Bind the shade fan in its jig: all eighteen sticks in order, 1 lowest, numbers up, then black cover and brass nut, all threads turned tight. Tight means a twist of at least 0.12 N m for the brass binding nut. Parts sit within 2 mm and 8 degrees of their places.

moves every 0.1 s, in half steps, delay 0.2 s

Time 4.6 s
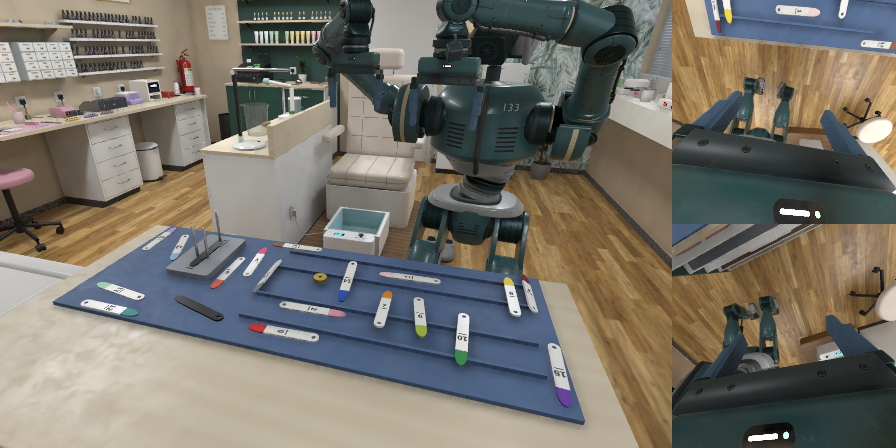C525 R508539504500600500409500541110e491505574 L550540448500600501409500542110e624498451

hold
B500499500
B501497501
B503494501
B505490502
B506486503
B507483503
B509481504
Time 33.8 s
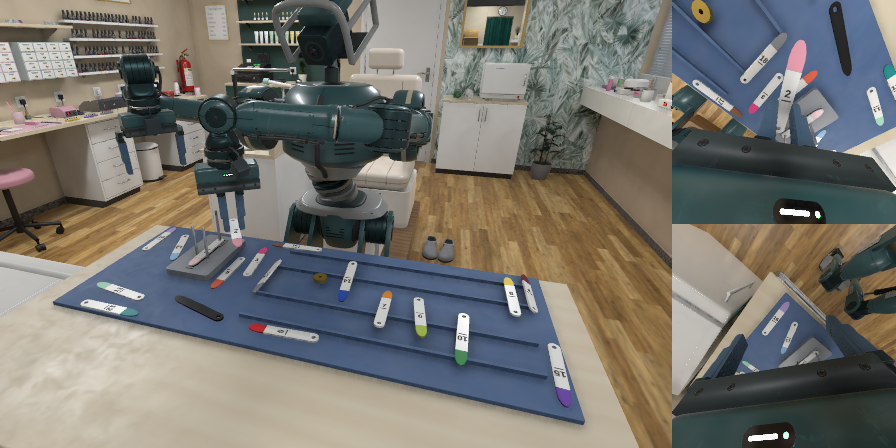C525 R389569472500600500579500562110e359541535 L444584421501600501403502476017e517537431

L446504552500548502500
L468512530500528500500
L486514514500514500500
hold
hold
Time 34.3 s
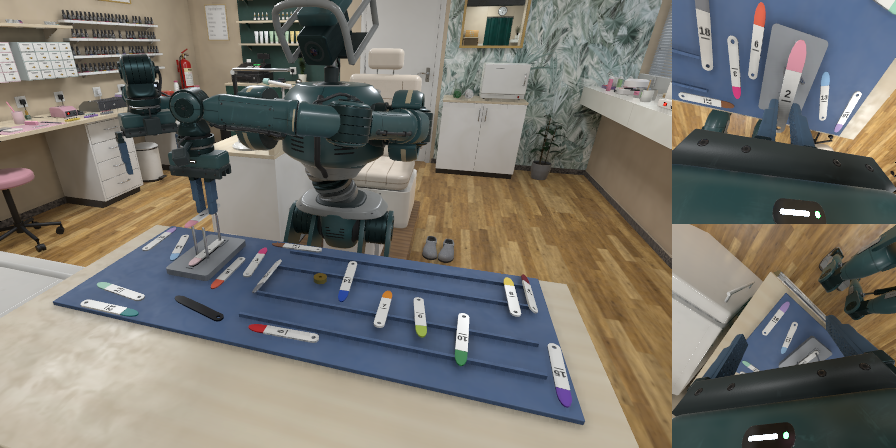C525 R389569472500600500579500562110e359541535 L427584437501600501404501526017e501537440

hold
hold
L498504500
L498510500
L498516500
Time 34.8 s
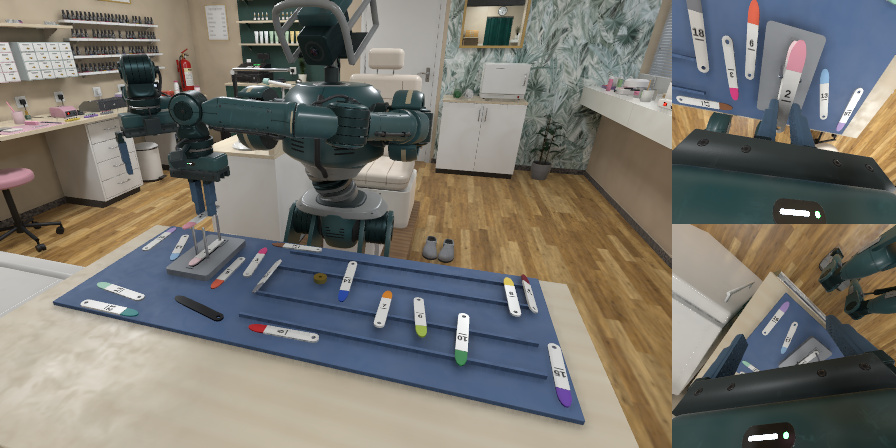C525 R389569472500600500579500562110e359541535 L427585438501600501404501529017e500537441

L500518500
L500522500
L500524498
L500518500
hold
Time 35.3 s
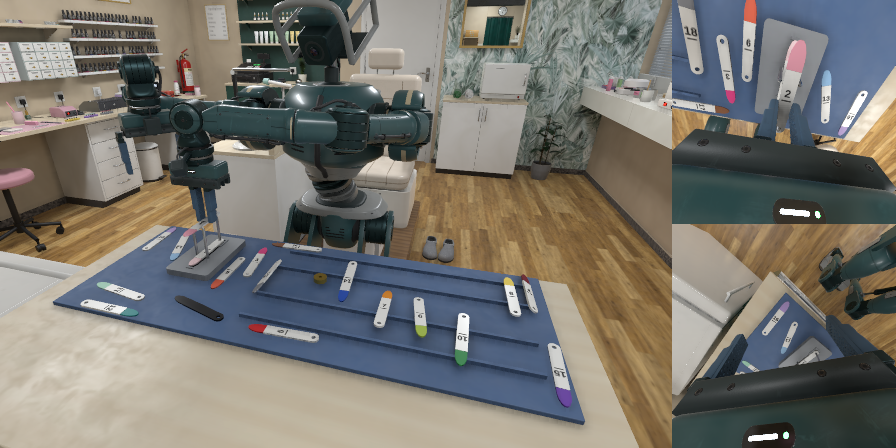C525 R389569472500600500579500562110e359541535 L426590438501600501404501529017e500540440

hold
hold
L500530500
L500560498
L500570500
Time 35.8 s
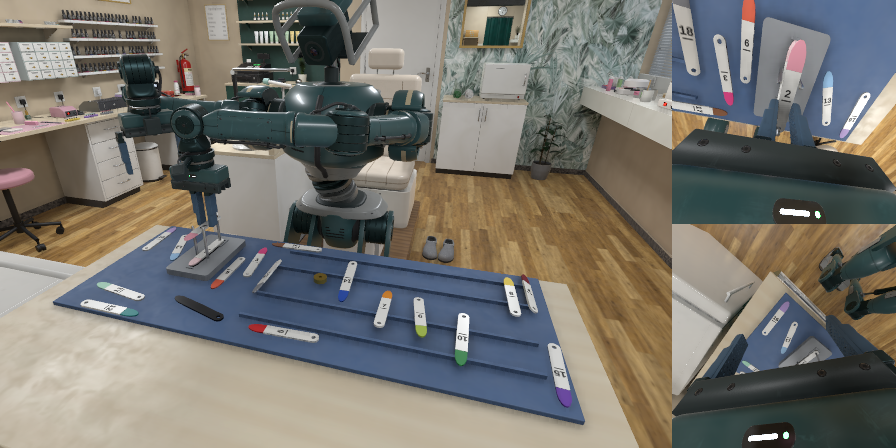C525 R389569472500600500579500562110e359541535 L426591438501600501404501529017e500541440

L500556500
L500532500
L500510500
hold
hold
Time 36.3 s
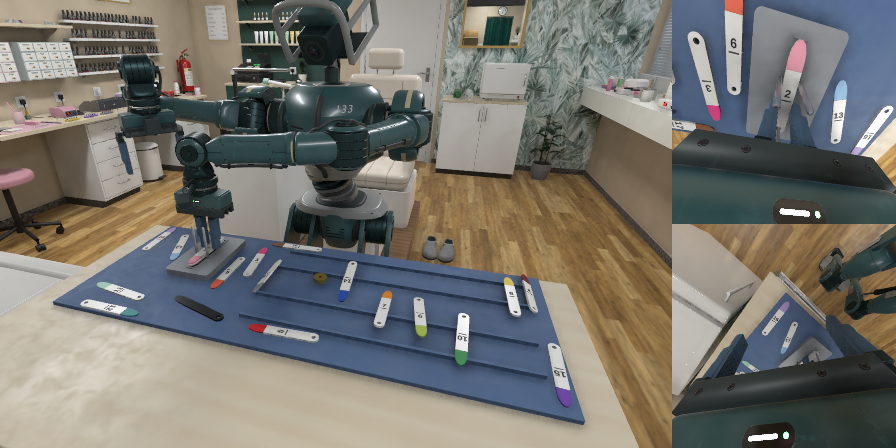C525 R389569472500600500579500562110e359541535 L427605438501600501404501529017e501548439

R500500500500500500460 L500500500500500500510
R500500500500500500460 L500500500500500500509
R500500500500500500460
R500500500500500500460
R500500500500500500460
R500500500500500500460
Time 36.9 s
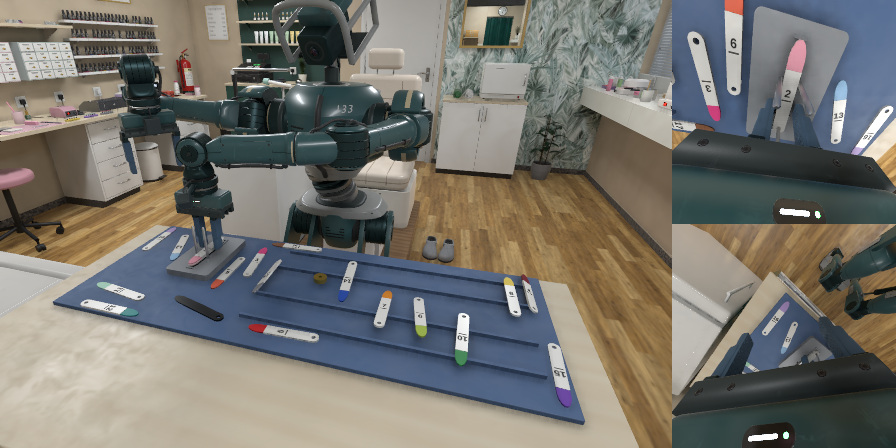C525 R389569472500600500579500562084e359541535 L427605438501600501404501529026e501548439

R500500500500500500460
R500500500500500500465
hold
hold
hold
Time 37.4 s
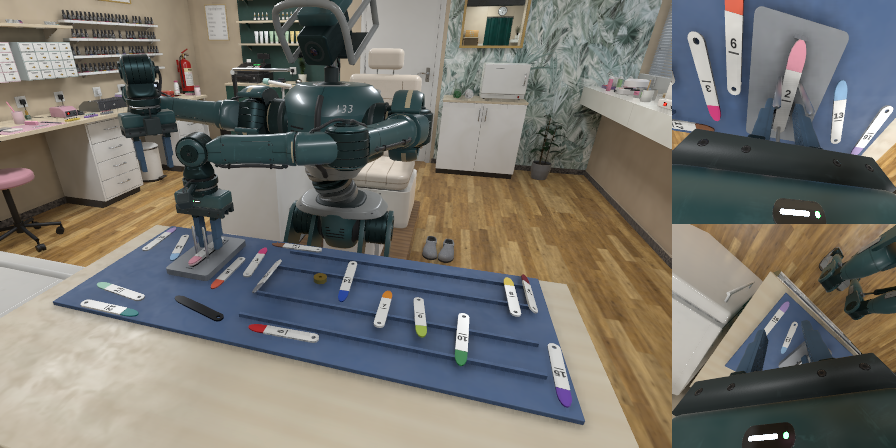C525 R389569472500600500579500562044e359541535 L427605438501600501404501529026e501548439

hold
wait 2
L502486500
L504464498500498500500
L532454492500482500500
L580464479500454500500
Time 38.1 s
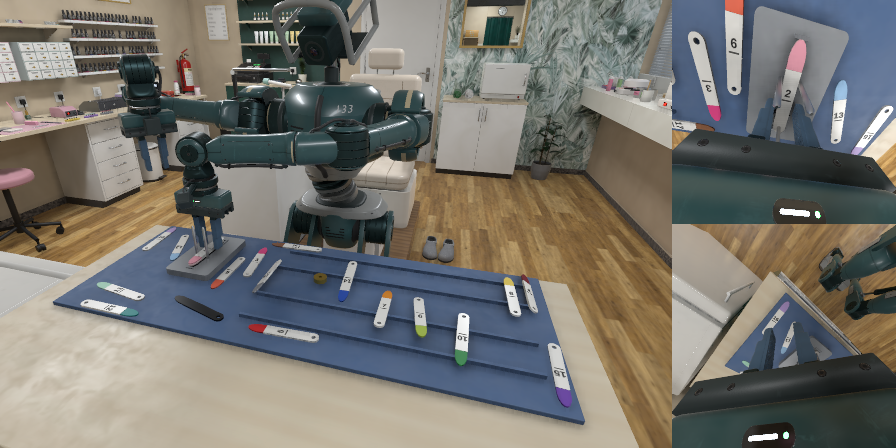C525 R389569472500600500579500562027e359541535 L427604438501600501404501529026e501547439

R510498492500504500500 L616480467500434500500
R528494480500510500500 L628490465502428500500
R554502462500520500500 L628496467502428500500
R580520441500530500500e509472422 L630500467502428500500
R596534431500536500500e517470406 L630500465502428498500e628490483
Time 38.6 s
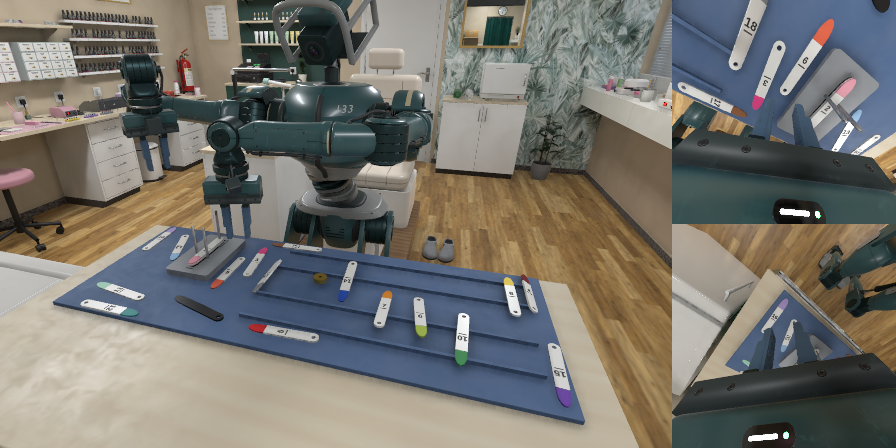C525 R392568471500600500581500559027e359540533 L447596433501600501401501488026e521542429

R599540427498538500500 L630502465502426498500
R599546427498538498500 L630502465500426498500
R600550429500538498500 L630504467500426498500
R598554429500538500500 L632504465500426498500
R598556429498536500500e557498400 L632504465502426498500
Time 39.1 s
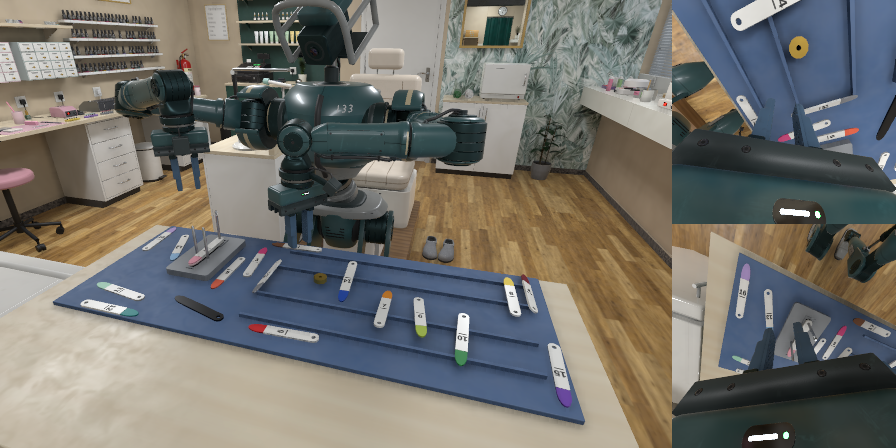C525 R418578452500600500596500529027e367534502 L484596424500600501433501426026e562541426

R596558431498536498500 L630504467502428498500
R594560431498536498500 L630504467500428498500
R584562437498532500500 L628506467500428498500e596504559
R570560448498526500500 L628506467500428500500e588502565
R550550464498520500500 L626506467500428500500
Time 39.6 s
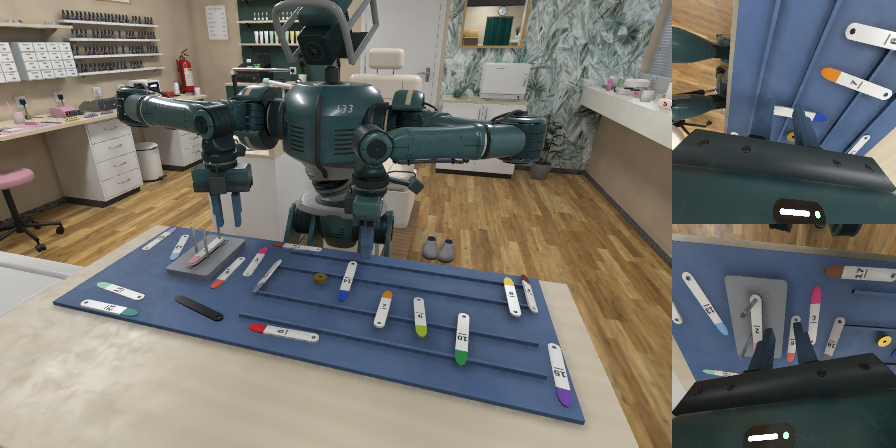C525 R441591436501600500600499499027e381536482 L515597416500600502487502401026e587543436

R528536480 L626506467500428498500
R510524490498504500500 L628506467500428498500
R502510496 L628506467500430498500
L630508465500428498500
L628510465500428498500
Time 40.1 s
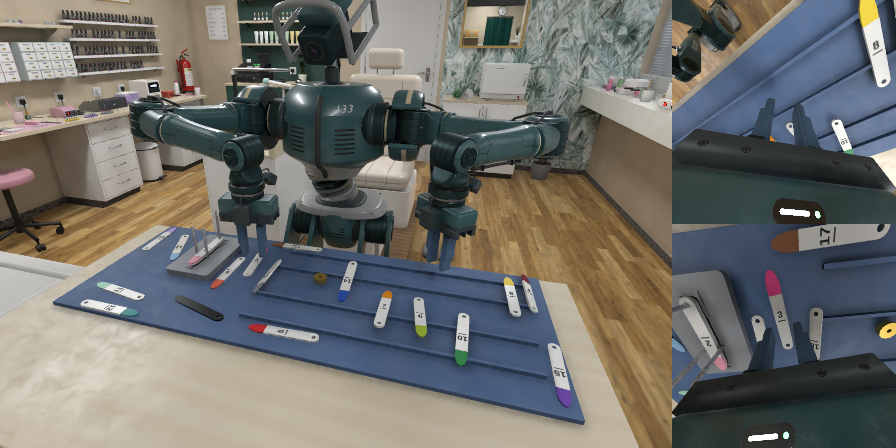C525 R452603428500600500599500484027e391540472 L548599408500600502551502414026e607546453

L616510469500434498500
L602510473500442498500
L576510479498458498500
L552510486498472498500
L528508492500486500500
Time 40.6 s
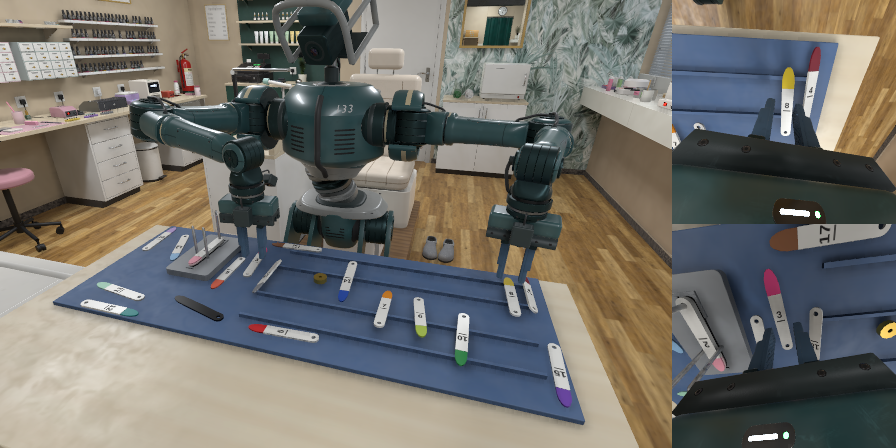C525 R452603428500600499599499484027e391541472 L580601400500600502591501459026e615548465

L510504498500494500500
hold
hold
hold
R498514500502502500500
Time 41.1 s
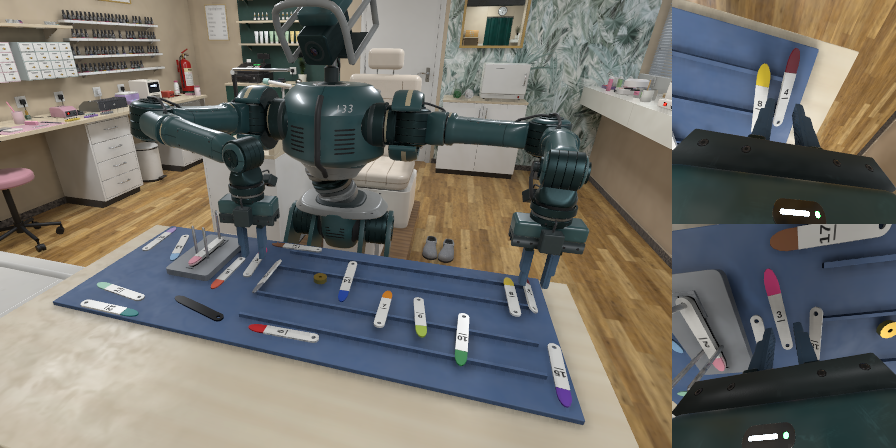C525 R452603428500600499599499484027e391541472 L587603399500600502596500472026e616549467

R496528500
R498532500
R498524500
R500512500
R500504500
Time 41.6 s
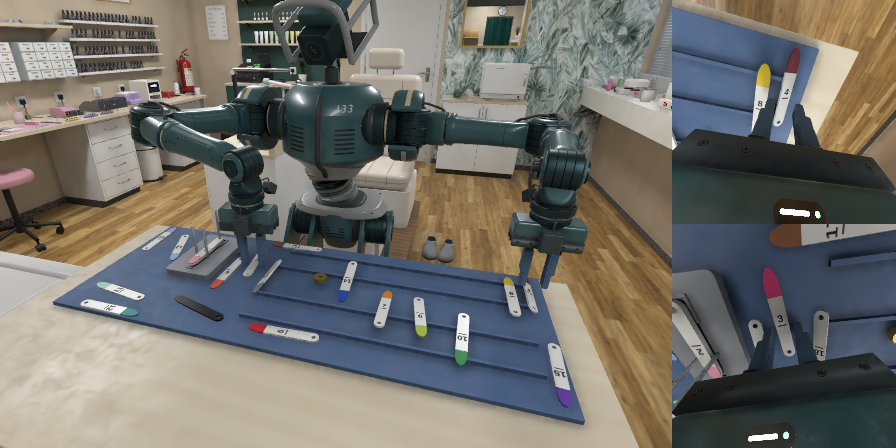C525 R452608428500600500599500483027e391543471 L587603399500600502596500472026e616549467

hold
hold
R500502500500500500473
hold
hold
hold
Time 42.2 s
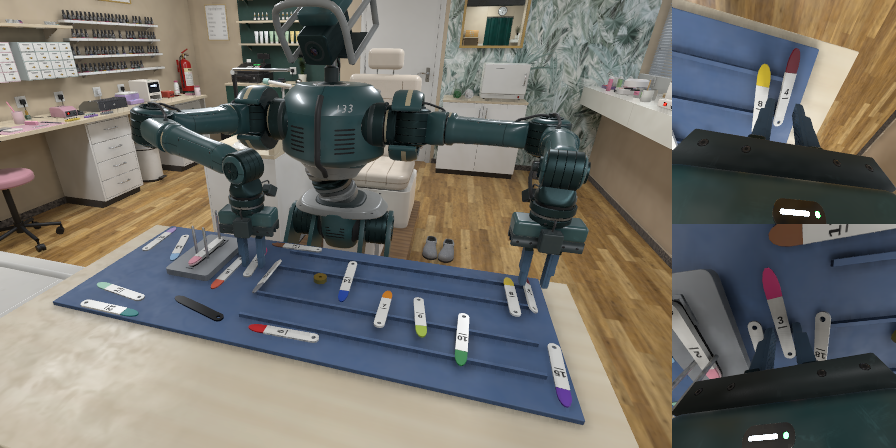C525 R451609428500600500599500483020e391544471 L587603399500600502596500472026e616549467

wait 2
R500488500500498500500
R500464500500494500500
R494432502500476500500
R484408506500446500500
R476404510500420500500
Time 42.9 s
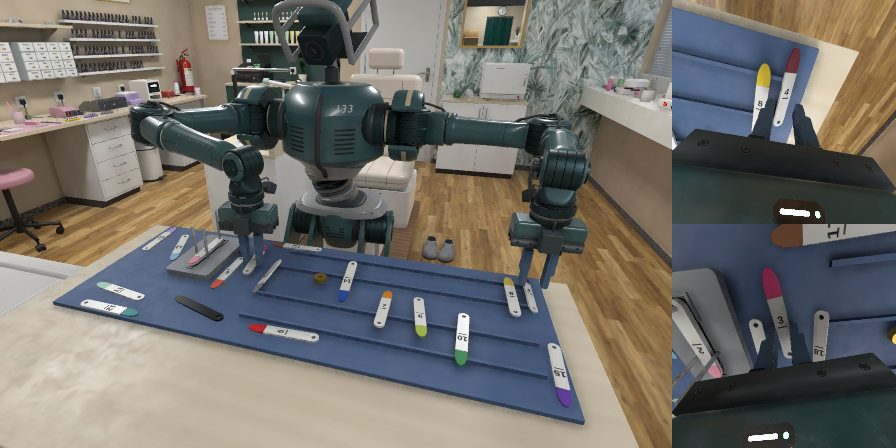C525 R451604428500600500599500487017e391540472 L587603399500600502596500472026e616549467

R470422512500404500500
R468444512500396500500
R468460512500394500500e478490522
R468470514500392500500e478494522
R468478514500390500500e478498522
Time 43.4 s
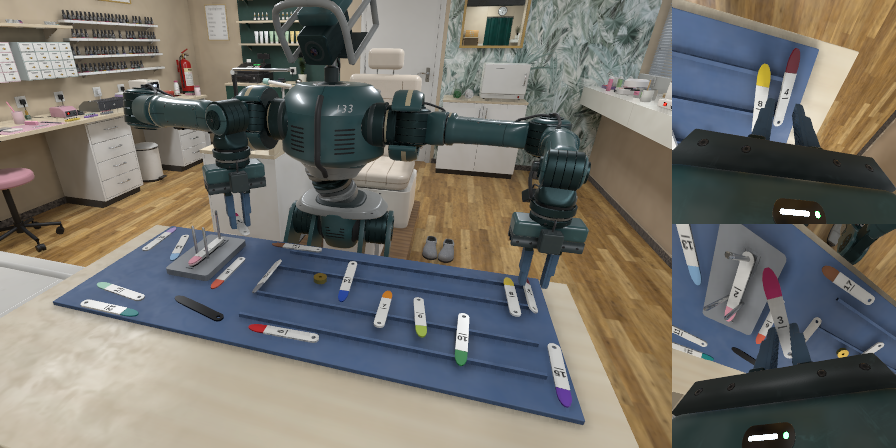C525 R445585430500600499585500553017e386535477 L587603399500600502596500472026e616549467

R468484512500390502500e480508518
R468488512500390502500e480510518
R470494514500392500500e478514520
R468498512500390500500e478512522
R468502512500390500500
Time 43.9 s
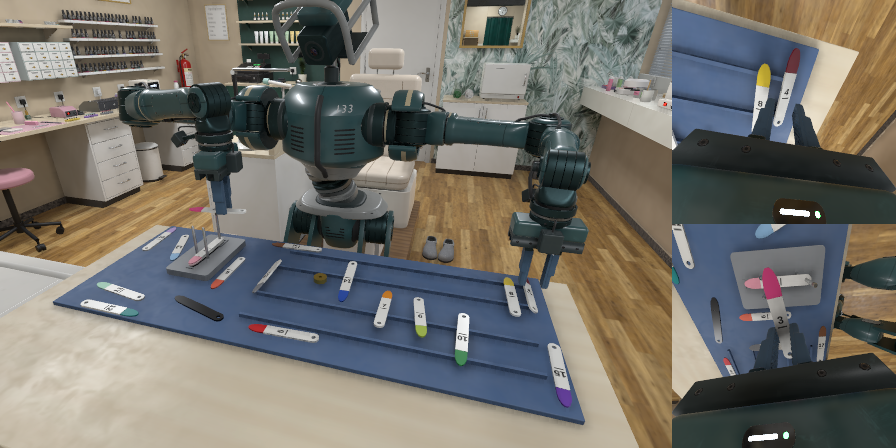C525 R437579434500600499502501600017e380535482 L587603399500600502596500472026e616549467

R468504512500392502500
R470508512500400502500
R474512510500412500500
R482516508500432500500
R488518504500458502500
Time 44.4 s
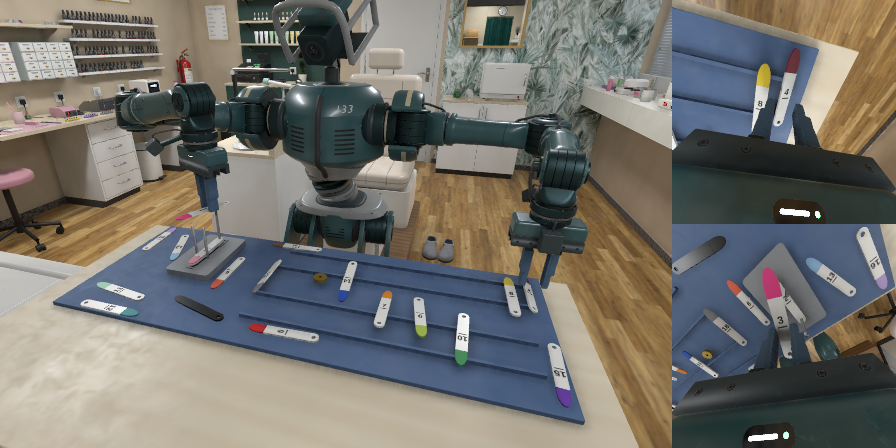C525 R428580437500600499415501553017e374540489 L587603399500600502596500472026e616549467

R494514502500480502500
R498508502
hold
hold
hold
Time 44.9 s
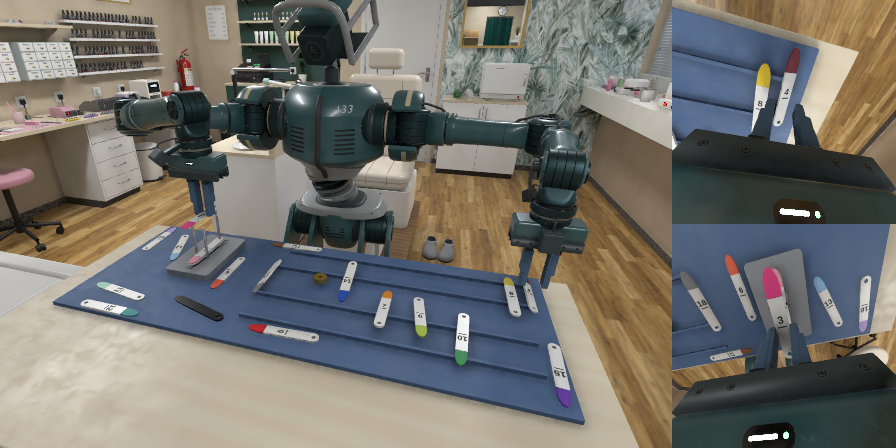C525 R426583438500600499404500528017e373542490 L587603399500600502596500472026e616549467

R500506500500500498500 L502514496
R500512500 L502528494
R500516500 L500532496498502500500
R500518500 L500526498
R500524502 L506518500
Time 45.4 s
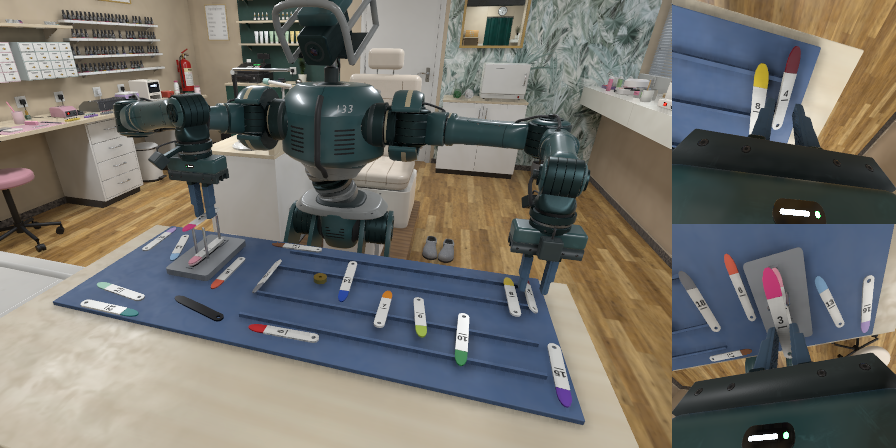C525 R426585438501600499404501528017e373543490 L587607398500600501596500471026e615550466

R500526500 L510508496
R500516500 L512502496
L512500496
hold
R500500500
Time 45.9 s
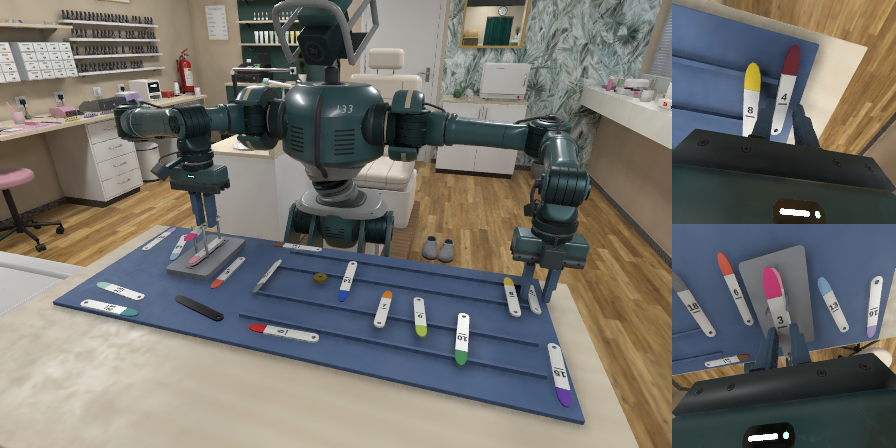C525 R426590438501600499404501528017e372545491 L589609397500600501596500471026e615550466

L496500502
L492502502
L492504502
L496506500
hold
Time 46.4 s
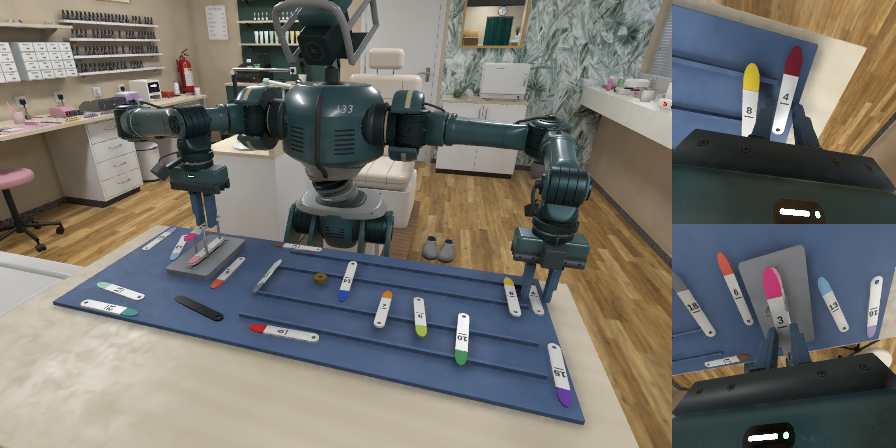C525 R426590438501600499404501528017e372545491 L589610397500600501596500471026e616550467

L500502500
hold
hold
R500530500 L500502500500500500474
R500558500e498516502
R500566500e498518502
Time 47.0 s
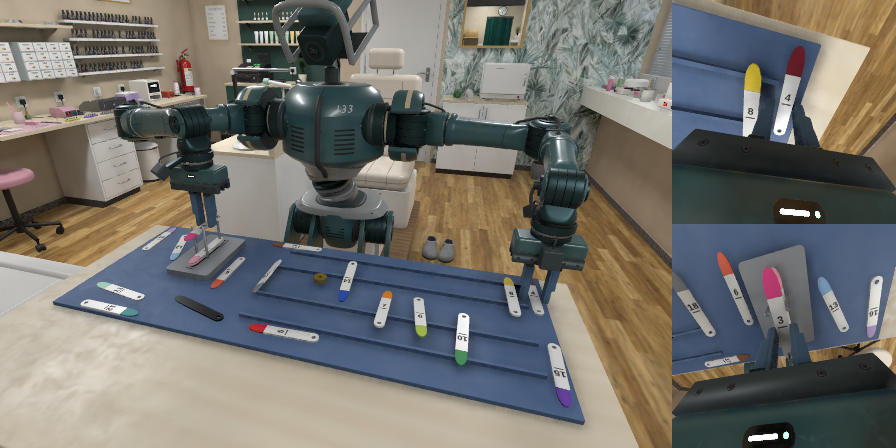C525 R426592438501600499404501528017e372546491 L588610398500600501596500471020e615550466

R500552500e498520500
R500530500
hold
hold
R500502500500500502510 L500478500
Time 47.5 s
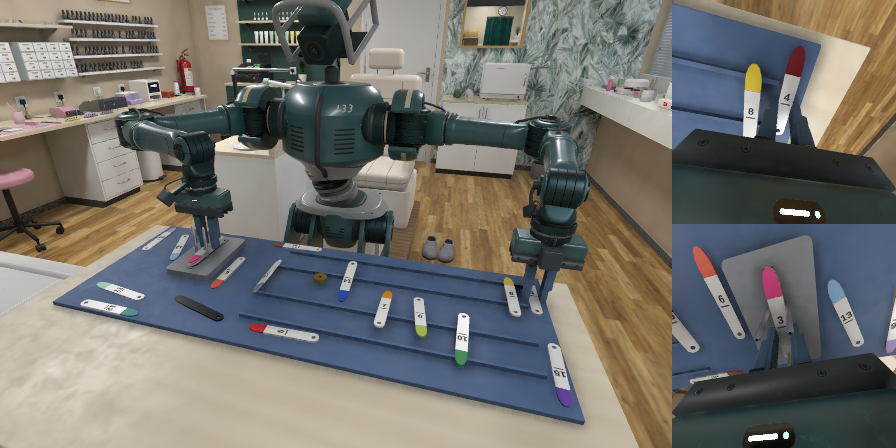C525 R426603438501600499404501528017e372550491 L588610398500600501596500471017e615550466

R500500500500500502508 L494454502500504500500
L456438510500524500500
R500496500 L416440523500546500500
R500478500 L390450529500560500500e482484472
R498452500 L384462531502564500500e476482462
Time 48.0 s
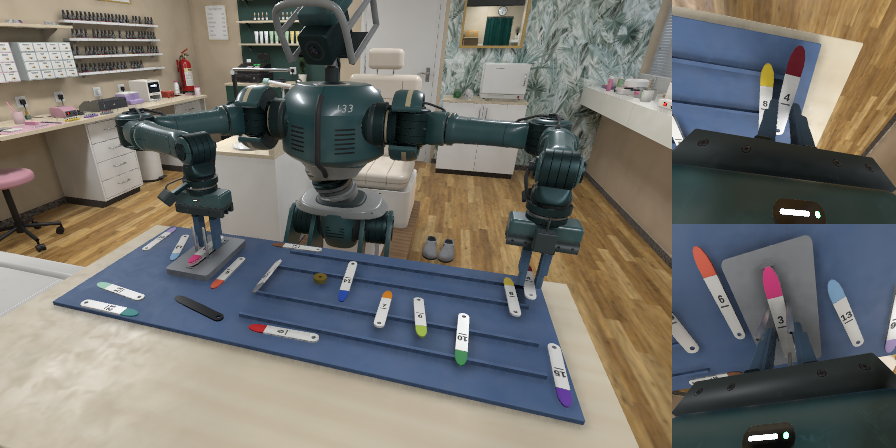C525 R426603438500600499404500528025e372550491 L580599400500600500590500456017e615549465

R486420496500500498500 L380472531502568500500e470480454
R468402490 L380478531500568500500
R434416484 L380480531500566500500
R404444479502500500500 L378482531500566500500
R384472475 L376484531502568500500
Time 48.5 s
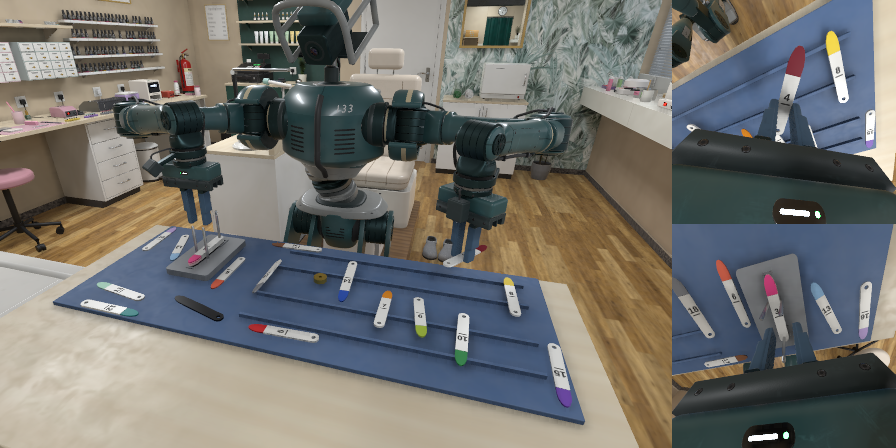C525 R421585437501600499404501528025e371544492 L552592406501600500554500416017e609545456

R378488473 L378484531502568502500e430478438
R378500473 L378486531502568502500
R382508475 L378486531500566502500
R394514477 L378488533500566500500
R412514481 L380488531500568500500
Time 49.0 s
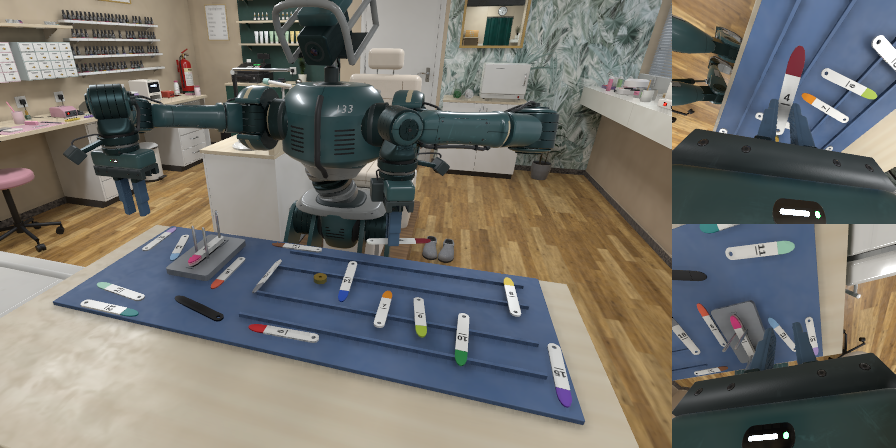C525 R391580430501600500404501528025e368542499 L520588414501600501495501400017e592540440

R440512486 L380488531500568502500e394484461
R462508490 L378490531500568502500e390484469
R482504496 L378490531500568502500
L378492531500566500500
L378492533500566500500
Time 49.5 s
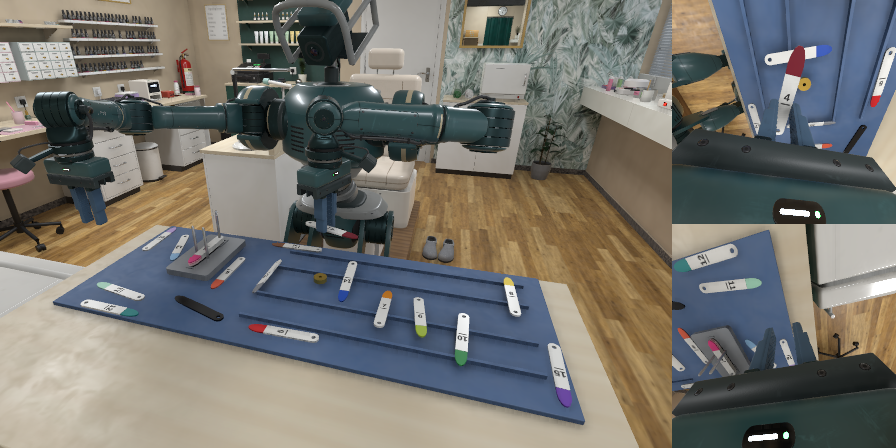C525 R374582426501600500404501528025e367544499 L485585422501600501433501426017e558536427

L378494533500568502500
L380494531500568502500
L378496531500568502500
L378496529500566502500
L382498529500566502500
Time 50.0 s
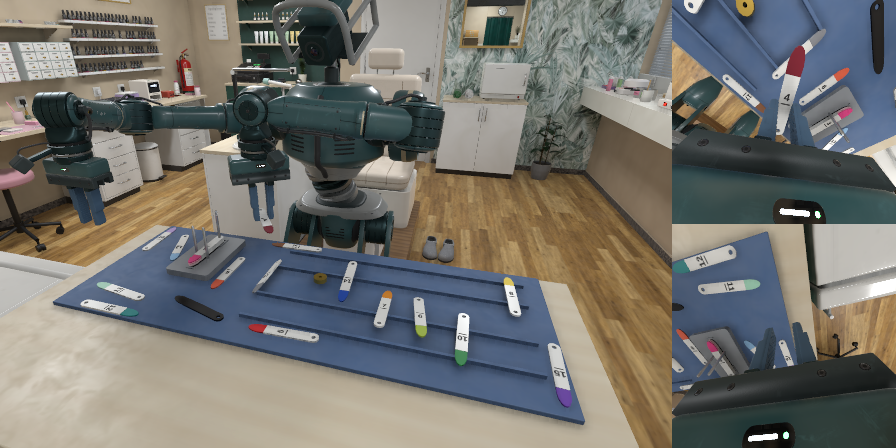C525 R374582426501600500404501528025e367544499 L453583431501600501402501478017e526536428

L396502525500558502500
L414504521498548502500
L444508512498532502500
L470510504498518500500
L488508498
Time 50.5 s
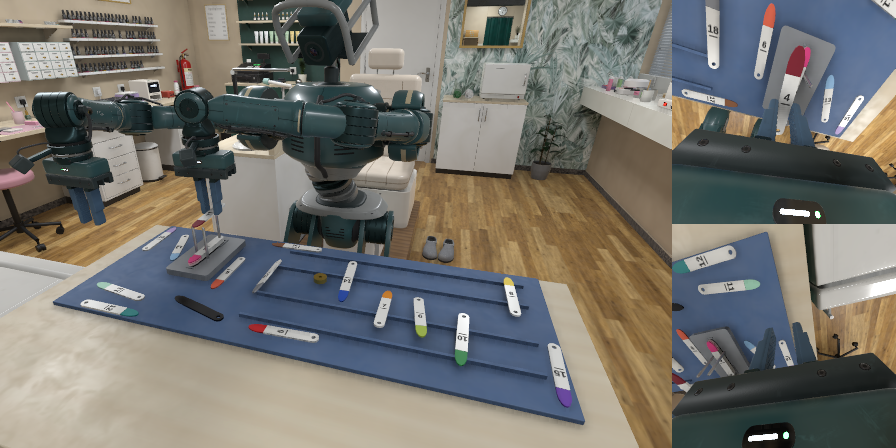C525 R374582426501600500404501528025e367544499 L428584437501600501403501526017e502537440

L496504500
hold
hold
hold
hold
L500504498
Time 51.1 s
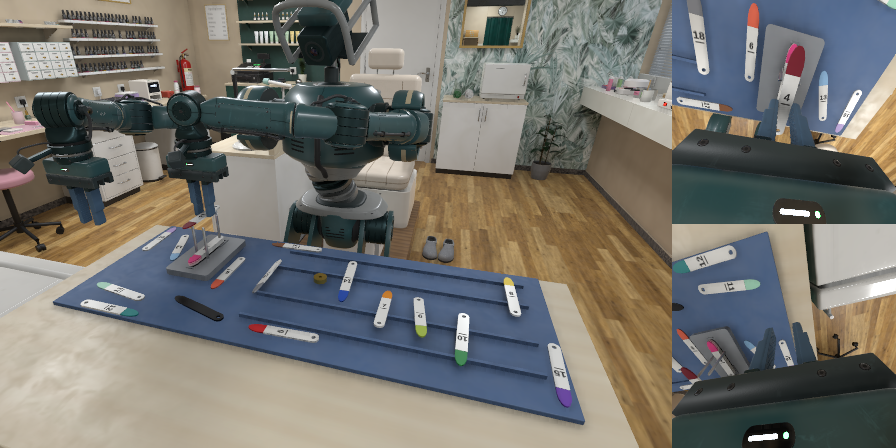C525 R374582426501600500404501528025e367544499 L426585437501600501404501528017e500537441

L498510496
L498516498
L500518500
L500522500
L500524500
L500518500
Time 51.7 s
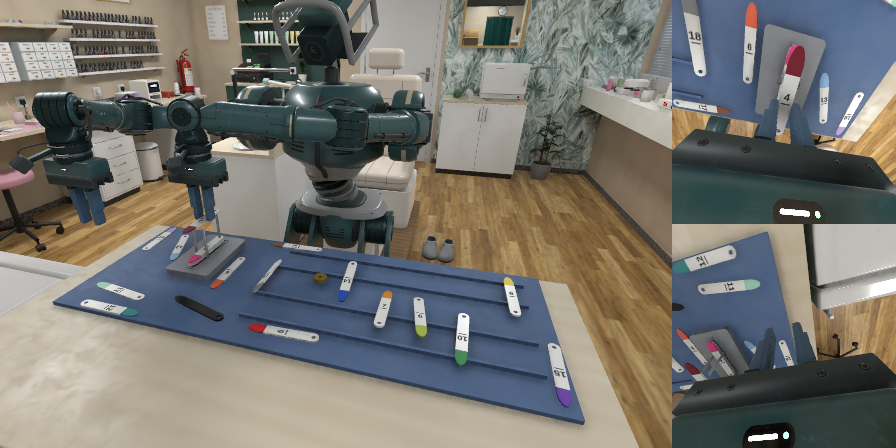C525 R374582426501600500404501528025e367544499 L426588436501600501404501528017e500539441

hold
L500502500500500502500
hold
hold
L500526500
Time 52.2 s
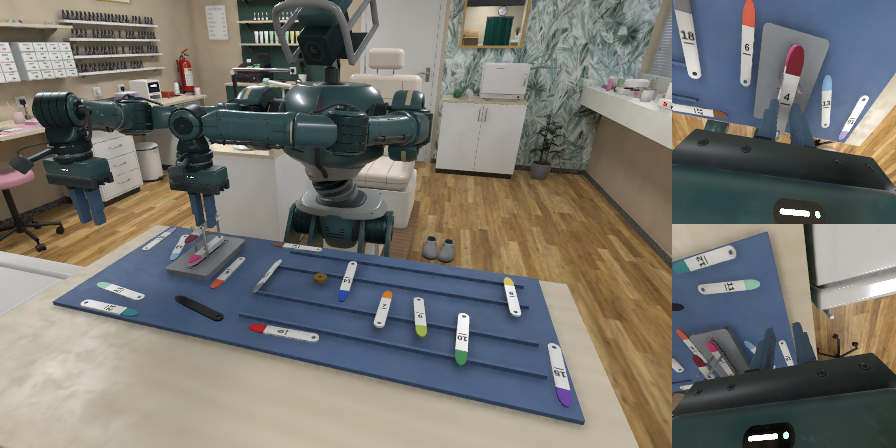C525 R374582426501600500404501528025e367544499 L426591436501600501404500528017e500541440

L500552500
L500560500
L500550500
L500528500
L500510500
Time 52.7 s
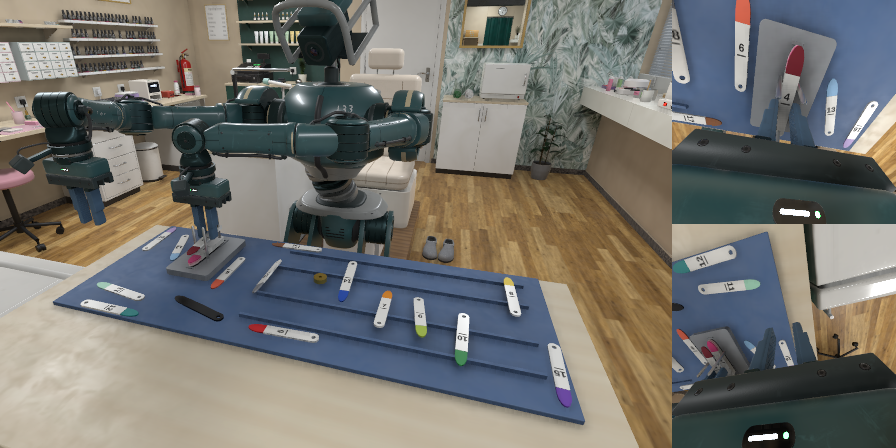C525 R374582426501600500404501528025e367544499 L426601437500600501404500528017e501546439

hold
hold
hold
L500502500502500500510
L500502500502500500505
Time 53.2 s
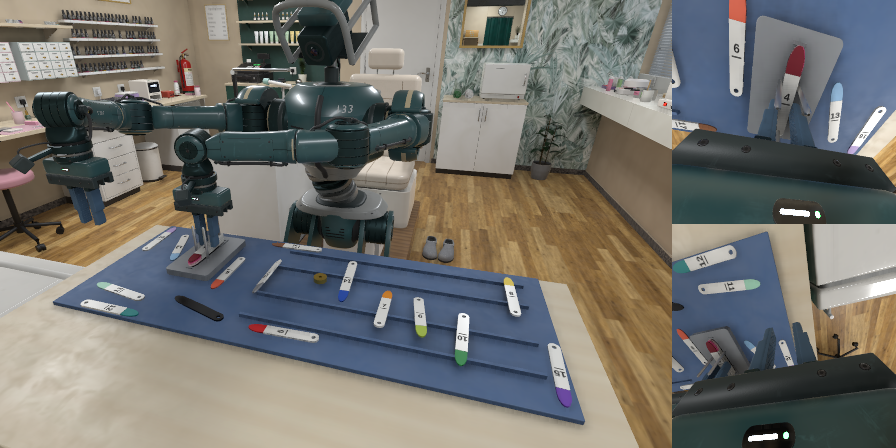C525 R374582426501600500404501528025e367544499 L426603437500600500404500528017e501547439

hold
hold
L500486502
L500462500
L502432496500492500500
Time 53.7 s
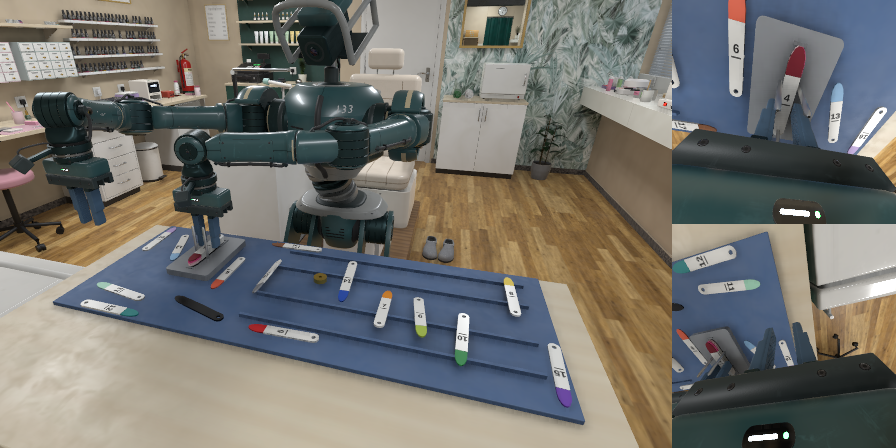C525 R374582426501600500404501528025e367544499 L426603436500600501404500528022e501547439

L506408490500476498500
L516414478500450498500
L524442464500420500500
L532472452500398500500
L532486448500390500500
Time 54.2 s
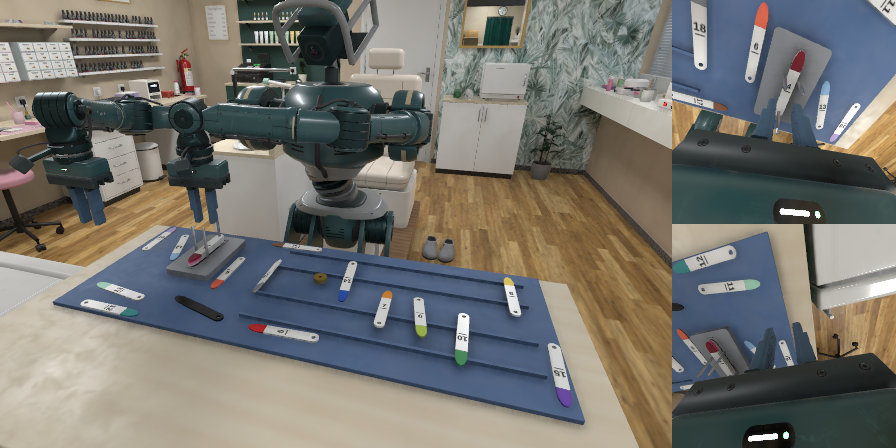C525 R374582426501600500404501528025e367544499 L428586434501600501401501511022e501538440

L532492452500392498500
L532494452500390498500
L532496452500390500500
L532498450500392500500
L532500450500390500500
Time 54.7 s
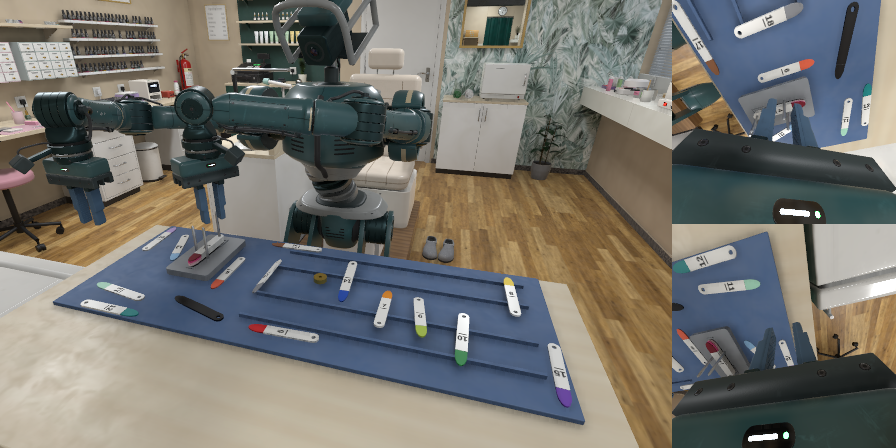C525 R374582426501600500404501528025e367544499 L436581422501600501434501425022e508535436

L532500450500390500500
L532502452500392500500
L532504452500392498500
L532506452500390498500
L530508452500392500500
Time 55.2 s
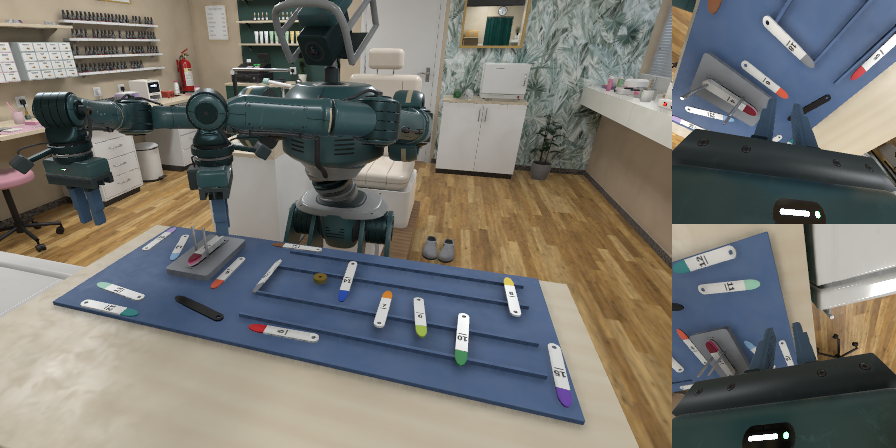C525 R374582426501600500404501528025e367544499 L444581409500600501527501404022e515534433

L532510450498392500500
L532512450500392498500
L532514452500390498500
L532518452500390500500
L532522452500392500500
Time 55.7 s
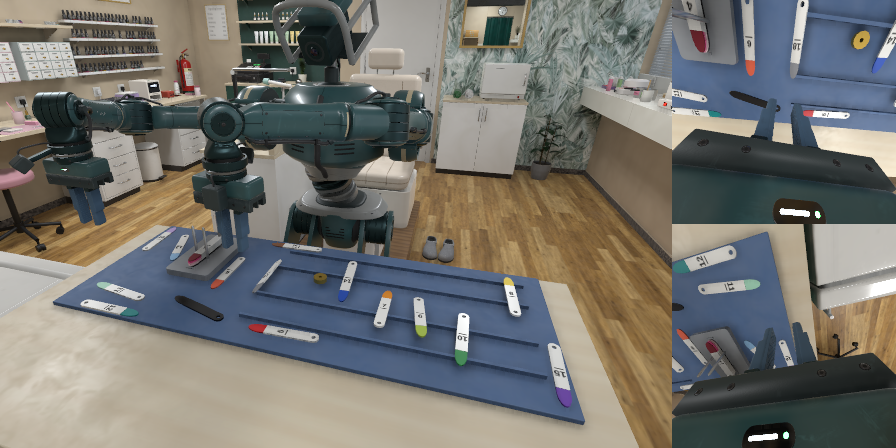C525 R374582426501600500404501528025e367544499 L453583396500600501595500469022e518535431

L532526450500392500500
L532530452500392498500
L530536454500394498500
L528548456500402500500
L522556464498418500500
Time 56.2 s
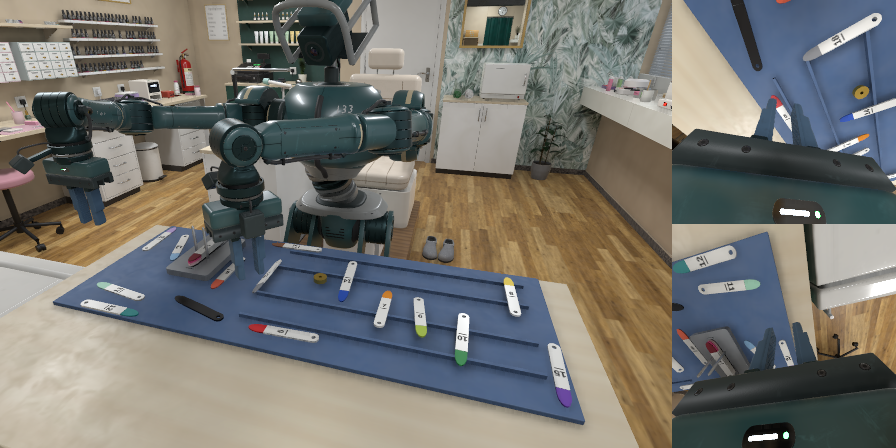C525 R374582426501600500404501528025e367544499 L462590382500600502572499570022e519539430

L516554476498444500500
L508542486500470500500
L504526494
L500512500500498500500
hold
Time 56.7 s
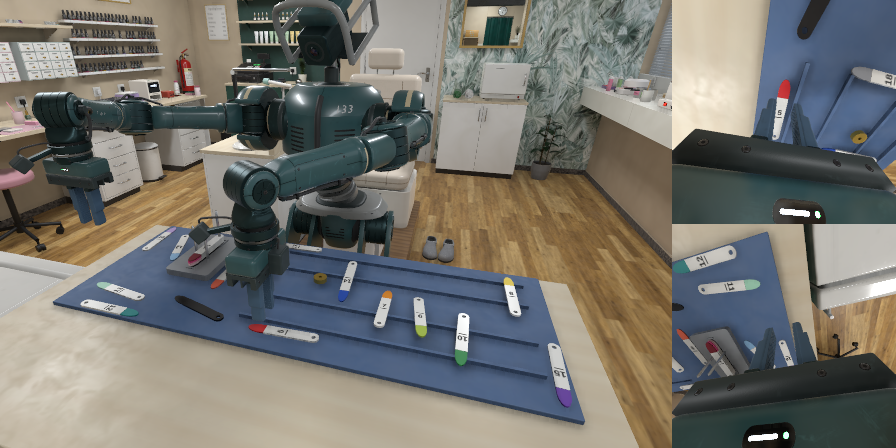C525 R374582426501600500404501528025e367544499 L467602376500600501526499597022e518545430

hold
L518498488486500502500
L536498478472500504500e594468473
L548498474468500508500
L532504486478502506500
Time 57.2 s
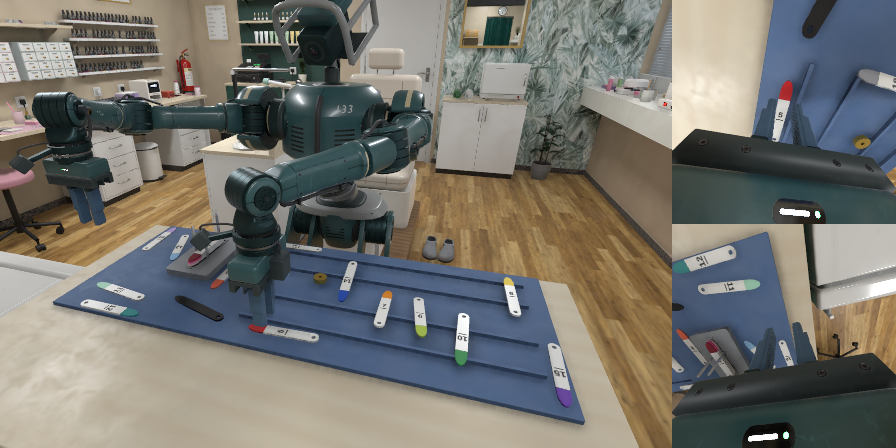C525 R373583426501600500404501528025e367544499 L469604374499600494525506597022e528543427

L512514494
L500522500
L500526500500500500500
L500518500
L500510500
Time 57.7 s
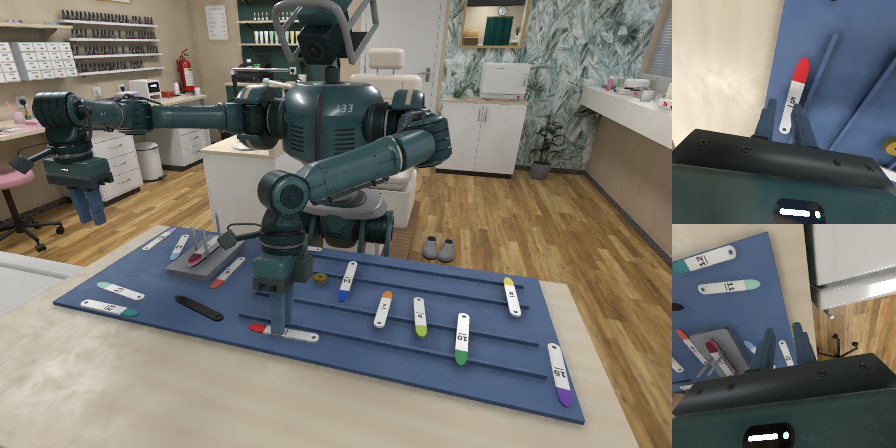C525 R374582426501600500404501528025e367543499 L475606371496598482525519595022e536542425

L498504496
L498502492
L496502486
L496502482
L498504486
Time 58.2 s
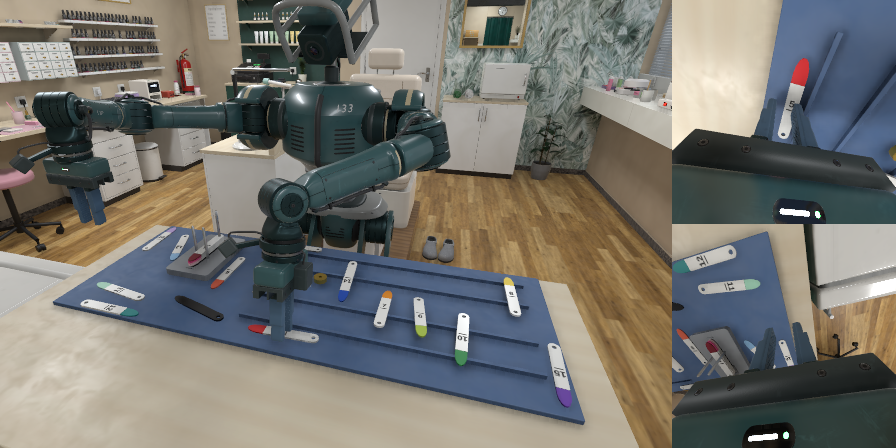C525 R374582426501600500404501528025e367543499 L474609370496598481525519595023e535544425

hold
L500494496
L500480498
R500500498 L506474502512500496500
L516478510530500492500
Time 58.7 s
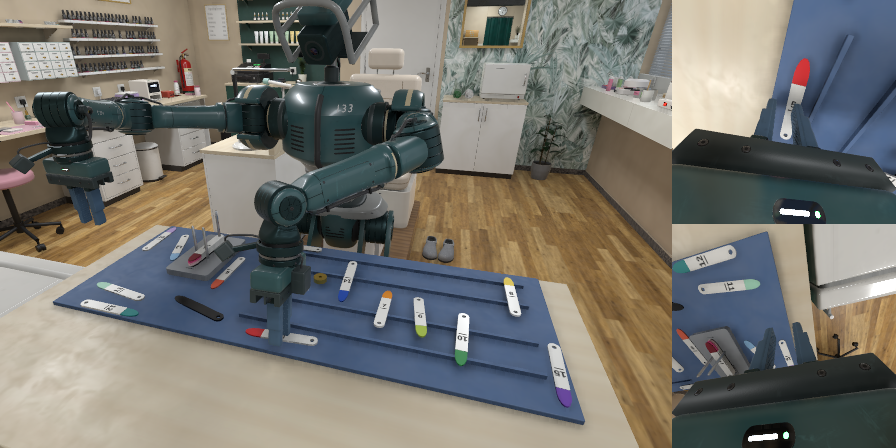C525 R374582426501600500404501528025e367543499 L474608368497598482525519595022e533544426

L516488514534500492500
L508494510522500496500
hold
L500500502500500498500
hold
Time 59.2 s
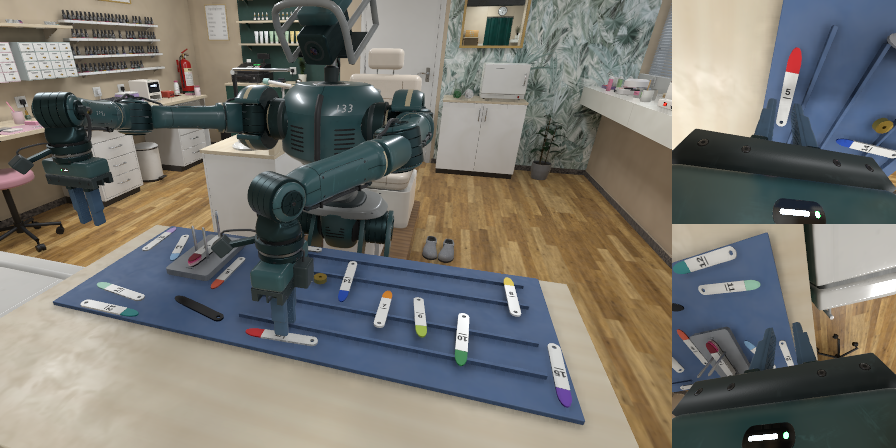C525 R374582426501600500404501528025e367543499 L476604370501600501526499597022e524545428

hold
L496516502500494500503
L492530504500492502500
L492536502500494500500
L498526500
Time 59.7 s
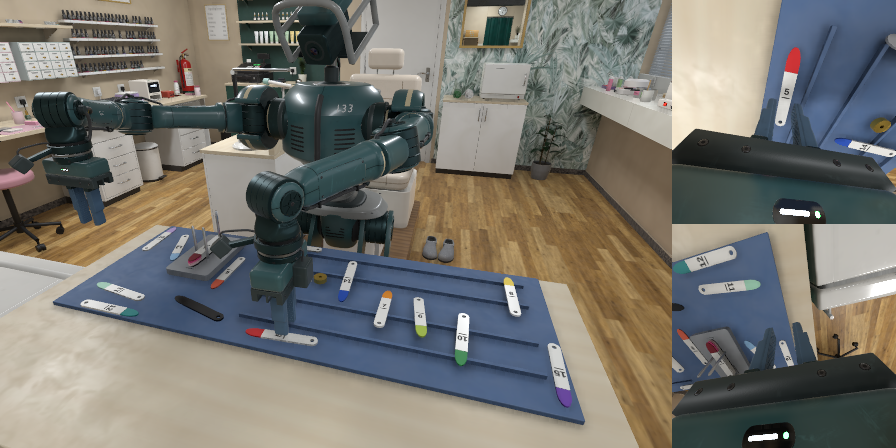C525 R374582426501600500404501528025e367543499 L476605371501600501524499597025e523546428

L500516500
L500506500
L500502500
hold
L500502500500500500475
